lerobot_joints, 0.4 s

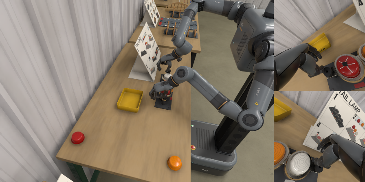R joints 87 44 -99 106 -133 69 -73, 508 -40 76, 0 0 -100, 98 -20 0, 31, tips 17 27 123, 26 74 124, 6 74 124, -13 41 67. L joints 0 41 -26 124 9 -76 50, 504 242 75, 0 1 -100, -99 -15 0, 27, tips 18 -30 122, 26 -74 124, 6 -74 125, -13 -40 66. Torso joints 704. Base. Camera 486 961 767, 15 -72 -68, -97 -23 3
{"right_j1.pos": 86.9, "right_j2.pos": 44.0, "right_j3.pos": -99.2, "right_j4.pos": 106.0, "right_j5.pos": -132.5, "right_j6.pos": 69.4, "right_j7.pos": -72.7, "right_grip.pos": 32, "right_thumb_x.pos": 17.3, "right_thumb_y.pos": 26.9, "right_thumb_z.pos": 122.7, "right_index_x.pos": 26.0, "right_index_y.pos": 74.1, "right_index_z.pos": 124.3, "right_middle_x.pos": 5.6, "right_middle_y.pos": 74.0, "right_middle_z.pos": 124.3, "right_ring_x.pos": -13.1, "right_ring_y.pos": 40.5, "right_ring_z.pos": 66.8, "left_j1.pos": 0.0, "left_j2.pos": 41.5, "left_j3.pos": -25.9, "left_j4.pos": 124.4, "left_j5.pos": 8.7, "left_j6.pos": -76.4, "left_j7.pos": 50.4, "left_grip.pos": 28, "left_thumb_x.pos": 17.6, "left_thumb_y.pos": -30.3, "left_thumb_z.pos": 121.7, "left_index_x.pos": 26.0, "left_index_y.pos": -74.1, "left_index_z.pos": 124.5, "left_middle_x.pos": 5.6, "left_middle_y.pos": -73.9, "left_middle_z.pos": 124.6, "left_ring_x.pos": -13.1, "left_ring_y.pos": -40.1, "left_ring_z.pos": 66.3, "t1.pos": 704.5, "forward.pos": 0.0, "left.pos": 0.0, "turn_left.pos": 0.0}

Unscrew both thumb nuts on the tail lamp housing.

{"right_j1.pos": 86.7, "right_j2.pos": 45.9, "right_j3.pos": -100.3, "right_j4.pos": 111.7, "right_j5.pos": -134.6, "right_j6.pos": 71.5, "right_j7.pos": -69.0, "right_grip.pos": 42, "right_thumb_x.pos": 18.6, "right_thumb_y.pos": 17.3, "right_thumb_z.pos": 123.8, "right_index_x.pos": 25.6, "right_index_y.pos": 74.0, "right_index_z.pos": 124.3, "right_middle_x.pos": 5.6, "right_middle_y.pos": 73.2, "right_middle_z.pos": 124.3, "right_ring_x.pos": -13.2, "right_ring_y.pos": 40.5, "right_ring_z.pos": 66.9, "left_j1.pos": -2.7, "left_j2.pos": 40.6, "left_j3.pos": -28.5, "left_j4.pos": 127.9, "left_j5.pos": 4.8, "left_j6.pos": -78.1, "left_j7.pos": 52.2, "left_grip.pos": 46, "left_thumb_x.pos": 15.1, "left_thumb_y.pos": -12.8, "left_thumb_z.pos": 124.2, "left_index_x.pos": 26.0, "left_index_y.pos": -74.7, "left_index_z.pos": 124.5, "left_middle_x.pos": 5.6, "left_middle_y.pos": -74.0, "left_middle_z.pos": 124.5, "left_ring_x.pos": -13.2, "left_ring_y.pos": -40.1, "left_ring_z.pos": 65.8, "t1.pos": 704.3, "forward.pos": -0.2, "left.pos": 0.0, "turn_left.pos": 0.2}
